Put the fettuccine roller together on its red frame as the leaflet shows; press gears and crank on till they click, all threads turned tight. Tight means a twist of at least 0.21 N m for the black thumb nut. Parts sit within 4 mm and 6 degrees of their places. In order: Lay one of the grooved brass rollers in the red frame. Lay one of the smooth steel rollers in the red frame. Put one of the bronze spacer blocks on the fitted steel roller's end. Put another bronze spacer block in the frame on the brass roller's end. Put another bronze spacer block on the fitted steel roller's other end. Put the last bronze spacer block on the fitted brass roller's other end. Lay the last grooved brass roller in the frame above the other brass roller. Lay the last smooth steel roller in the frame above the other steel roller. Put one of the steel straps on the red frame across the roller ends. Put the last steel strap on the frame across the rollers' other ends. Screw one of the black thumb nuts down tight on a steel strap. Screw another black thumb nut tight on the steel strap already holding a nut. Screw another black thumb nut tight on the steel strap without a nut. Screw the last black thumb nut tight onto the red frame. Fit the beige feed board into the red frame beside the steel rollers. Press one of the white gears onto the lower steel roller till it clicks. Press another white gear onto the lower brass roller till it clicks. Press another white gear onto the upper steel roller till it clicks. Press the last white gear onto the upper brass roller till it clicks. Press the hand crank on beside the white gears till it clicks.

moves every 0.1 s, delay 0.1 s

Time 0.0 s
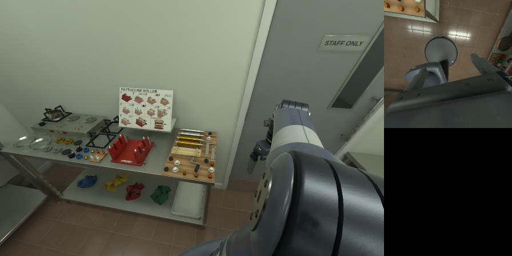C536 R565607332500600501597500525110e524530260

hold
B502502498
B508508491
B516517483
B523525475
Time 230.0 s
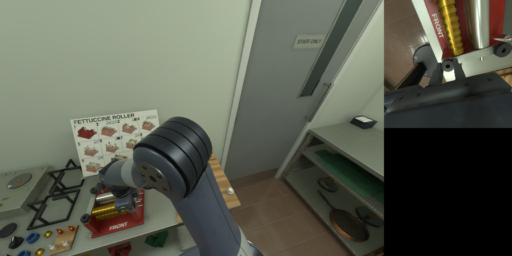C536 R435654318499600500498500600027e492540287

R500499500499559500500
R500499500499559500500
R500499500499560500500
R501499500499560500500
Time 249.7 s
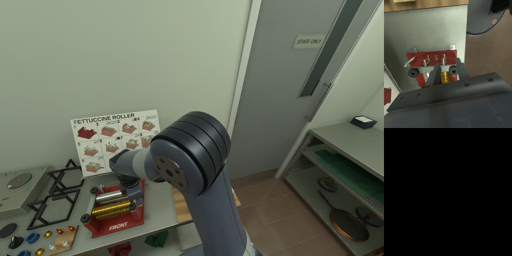C536 R445648327499600500545501411047e501537289

R546511537500504500500
R546513537501505499500
R545515537501505499500
R545516537500505500500
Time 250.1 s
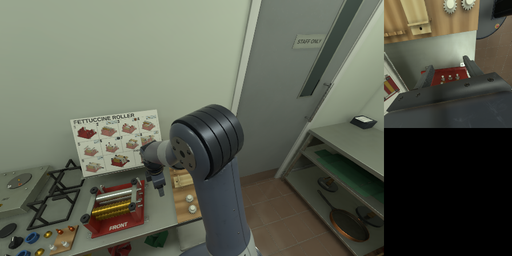C536 R464653344499600500538501408076e506538296

R545518537500505500500
R544519536501504500500
R543521535501504499500
R540523533501505499500
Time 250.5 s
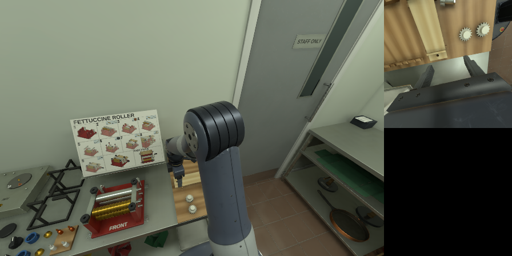C536 R484662360498600500532501405076e510542308

R533524527500504500500
R524522520501503500500
R514519511
R506515504
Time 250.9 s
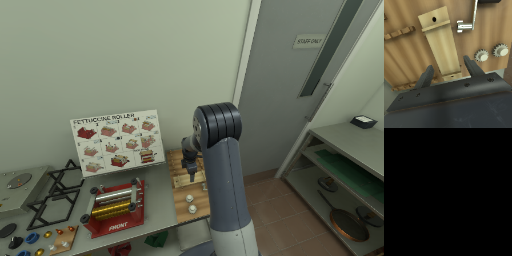C536 R496672370499600501527501404076e513548319

R502508501
R501502499500501500500
hold
R500499499500500500500
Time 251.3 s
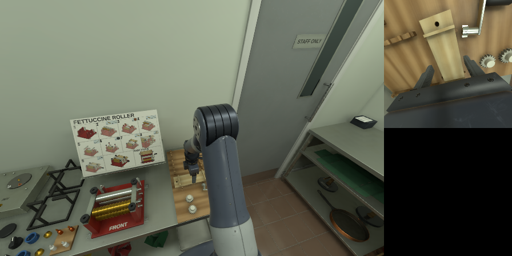C536 R497675371499600501526501403076e513549321

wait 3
R500499499
hold
hold
R500500499
hold
R501503499
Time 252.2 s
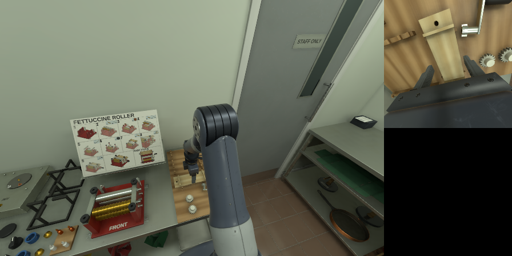C536 R497675371499600501526501403076e512549320

R501508499
R501512499
R501513500
R501513499
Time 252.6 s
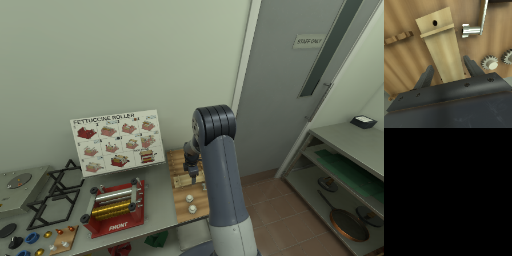C536 R497680371499600501526501403076e512552323

R501512500
R500508499500500499485
R500503500
hold
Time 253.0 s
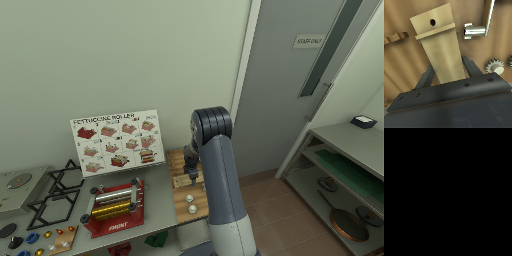C536 R497683371500600501526501403068e511554326

hold
hold
R501500499500500501493
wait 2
R500496499
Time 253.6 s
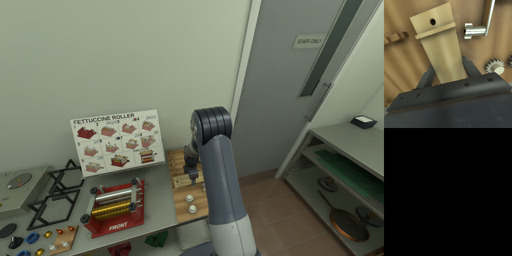C536 R497683371500600501526501403067e511554326

R500488499
R497477499
R491468498500500500504
R479463496
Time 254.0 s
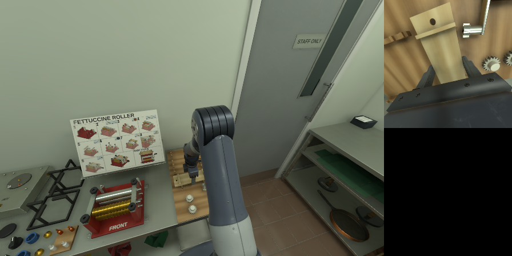C536 R496677371499600501526501403067e511549320

R467461494
R456462492
R450466491500500500500
R447470491
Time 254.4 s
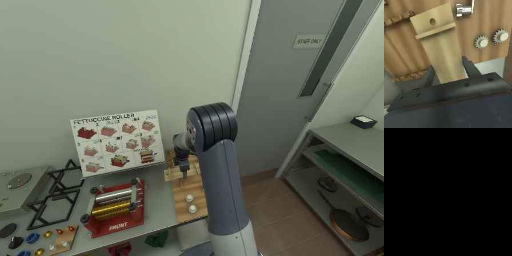C536 R480660368499600501526501403067e506544310

R445474491
R444477490
R444480490
R443482490
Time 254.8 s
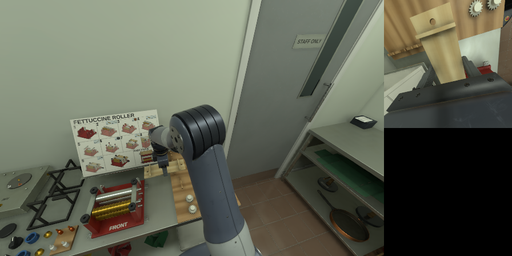C536 R455650364500600501526501403067e497545306

R442485490
R441488490
R441491490
R443496490
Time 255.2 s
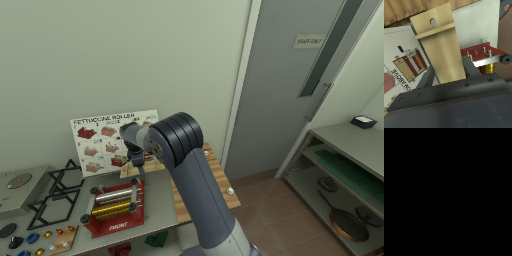C536 R430644359500600500526500403067e485552306

R445502490
R453509491
R465516493
R477521496
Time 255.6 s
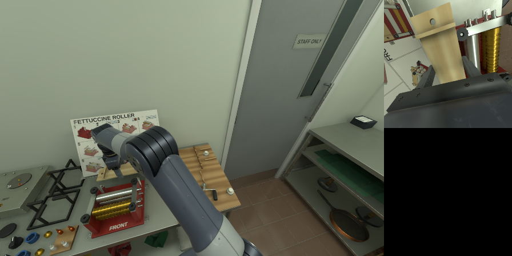C536 R407646355500600500526500404067e472563308

R488523498
R496523499
R500521499
R502519499
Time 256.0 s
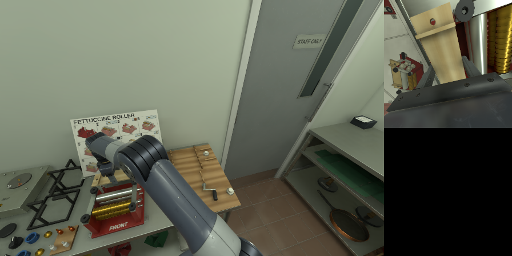C536 R402656354499600500526500404067e468568309

R502517499
R501511500
R501504500
hold
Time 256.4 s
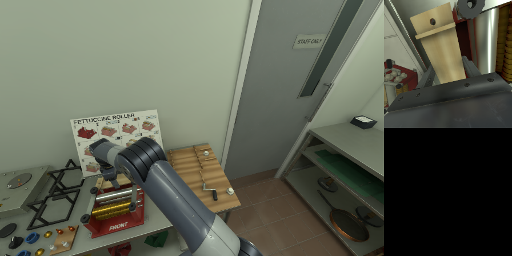C536 R402663354499600500526500404067e467570310

hold
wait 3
R502498499
hold
hold
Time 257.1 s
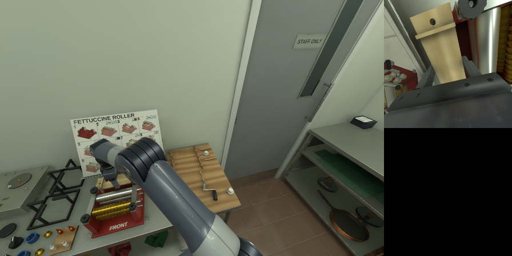C536 R402663354499600500526500404067e467570310

hold
R501500500
R501502500
R501503500
R501504499
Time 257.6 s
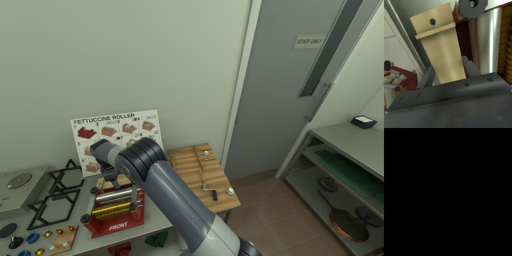C536 R402664354499600500526500404067e467570310

R501504499
R501503499
R501503499
R501504499
